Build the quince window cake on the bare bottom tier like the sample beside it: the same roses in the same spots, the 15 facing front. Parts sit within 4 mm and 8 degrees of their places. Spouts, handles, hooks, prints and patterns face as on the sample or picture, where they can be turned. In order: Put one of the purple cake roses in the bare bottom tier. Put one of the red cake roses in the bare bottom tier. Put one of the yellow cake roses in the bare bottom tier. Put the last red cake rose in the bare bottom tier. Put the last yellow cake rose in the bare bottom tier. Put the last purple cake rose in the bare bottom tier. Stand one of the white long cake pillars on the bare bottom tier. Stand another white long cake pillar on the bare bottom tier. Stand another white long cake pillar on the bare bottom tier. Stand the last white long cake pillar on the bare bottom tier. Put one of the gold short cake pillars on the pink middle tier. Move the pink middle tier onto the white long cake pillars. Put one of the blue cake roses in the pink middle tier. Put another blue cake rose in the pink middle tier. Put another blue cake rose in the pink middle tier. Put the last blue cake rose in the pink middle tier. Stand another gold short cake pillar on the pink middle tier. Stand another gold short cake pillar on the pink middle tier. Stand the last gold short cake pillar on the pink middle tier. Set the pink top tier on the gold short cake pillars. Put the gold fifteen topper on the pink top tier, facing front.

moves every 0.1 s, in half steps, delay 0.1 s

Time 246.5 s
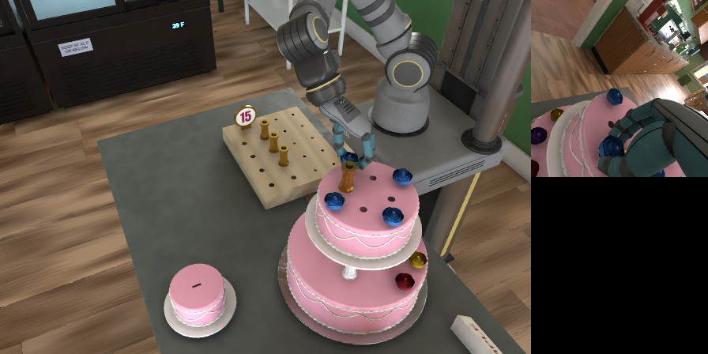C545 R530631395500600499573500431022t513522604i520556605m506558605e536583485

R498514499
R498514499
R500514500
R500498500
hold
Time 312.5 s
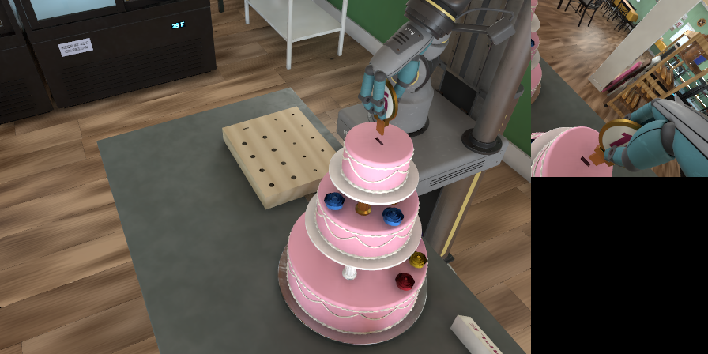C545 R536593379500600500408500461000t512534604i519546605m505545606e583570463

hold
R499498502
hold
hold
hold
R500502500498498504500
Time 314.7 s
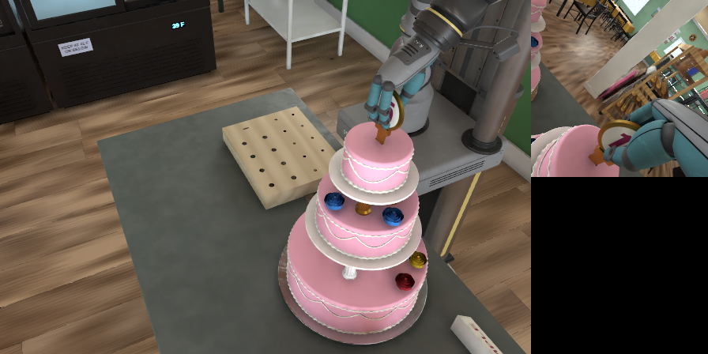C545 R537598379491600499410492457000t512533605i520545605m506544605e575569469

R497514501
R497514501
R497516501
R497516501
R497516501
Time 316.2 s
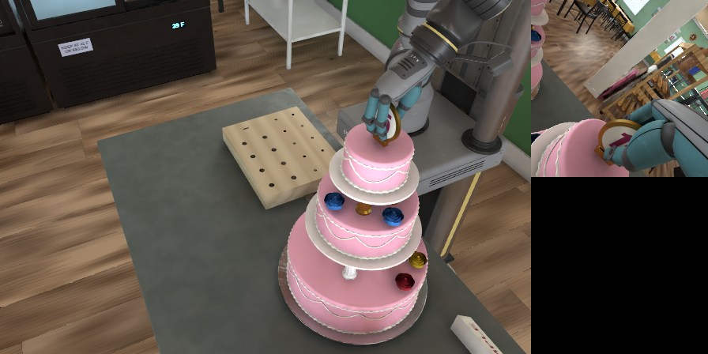C545 R537602379491600499410492457001t512532605i520546605m506546606e573569470

Rt501511496i498495498m499494497
Rt500503499i500498499m499498499
Rt500499500i500501500m500501500
Rt500499500i500501500m500501500
Rt500498500i500502500m500502500
Rt500498500i500503500m500502500
Rt500494500i500506500m500507500
Rt500495500i500505500m500506500
Rm499504500
Rt501499500
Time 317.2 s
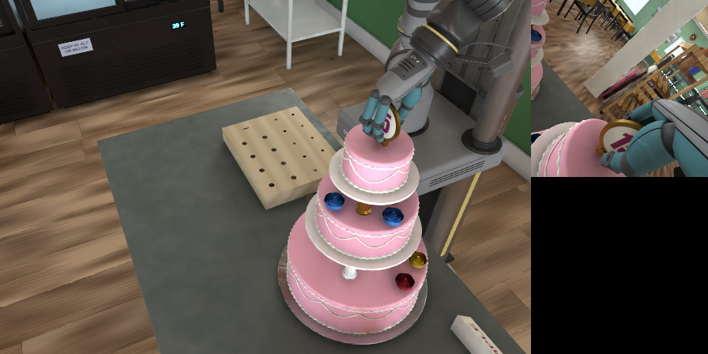C545 R537603379491600499410492457013t512526605i520552605m506553606e573569470

R497494503501500498500t501498500i500503501m499502500
R494470504501500487500t501495500i500505501m500505500
R495440502502500481500t500495500i500505500
R496414500
R499408497
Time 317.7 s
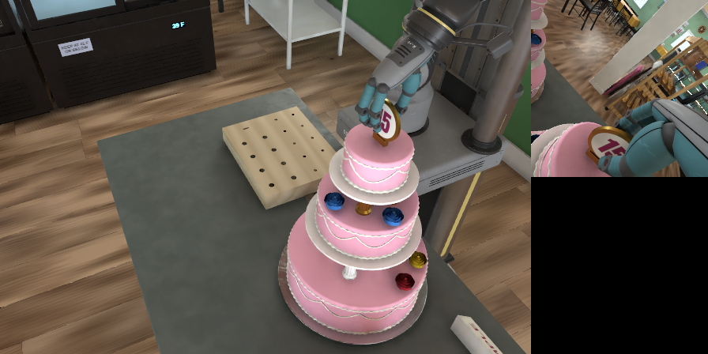C545 R537594379499600500410499457023t513521605i520557605m505558606e582570465

R498418499499498497500
R497436501
R497462501
hold
hold
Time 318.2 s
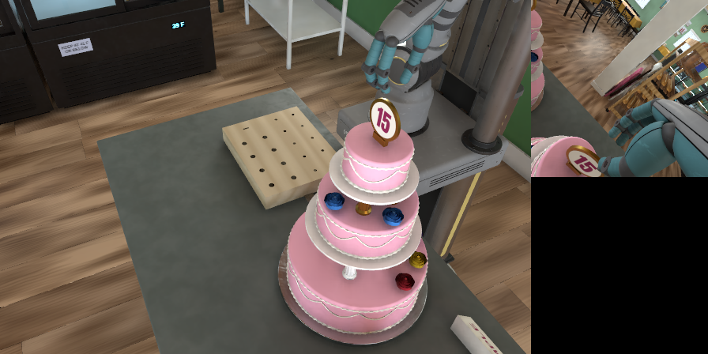C545 R537581379501600500410500456024t513521605i520558605m505558606e585572456

hold
hold
hold
hold
hold
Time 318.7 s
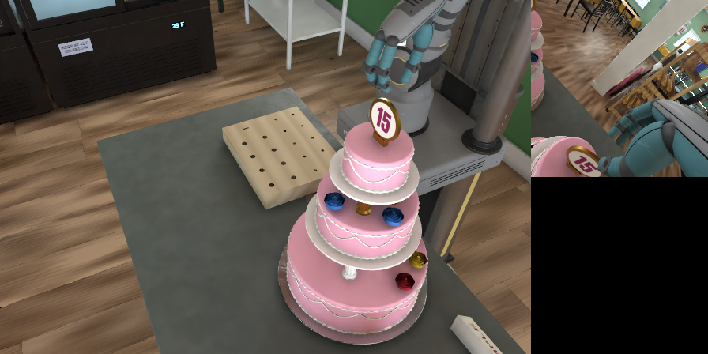C545 R537581379501600500410500456024t513521605i520558605m505558606e585572456

hold
hold
hold
hold
hold
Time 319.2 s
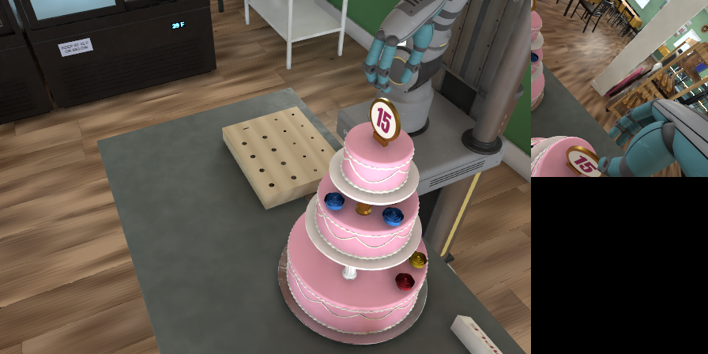C545 R537581379501600500410500456024t513521605i520558605m505558606e585572456

done
